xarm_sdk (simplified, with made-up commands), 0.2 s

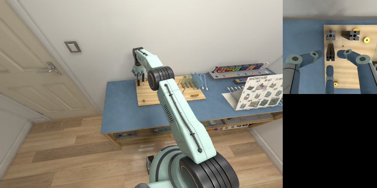R 723 142 147, 13 2 -99, -50 -86 -8, 38, tips 0 -27 147, 23 13 147, -24 14 146. Base. Head -7 53. Camera 41 200 764, 60 -8 -80, -13 -99 0
arm.set_servo_cartesian([723.0, 142.3, 147.1, -175.3, -5.9, -30.5])
arm.set_gripper_position(228)
arm.move_thumb(0.0, -27.3, 146.7)
arm.move_index(23.2, 13.4, 146.9)
arm.move_middle(-23.5, 13.6, 146.5)
base.move(0.0, 0.0, 0.0)
head.move(-7.4, 53.0)

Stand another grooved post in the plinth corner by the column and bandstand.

arm.set_servo_cartesian([722.9, 141.4, 123.1, -175.3, -5.9, -29.9])
arm.move_thumb(0.0, -27.4, 146.7)
arm.move_index(23.5, 13.6, 147.0)
arm.move_middle(-23.4, 13.0, 146.4)
base.move(-0.1, -0.1, 0.0)
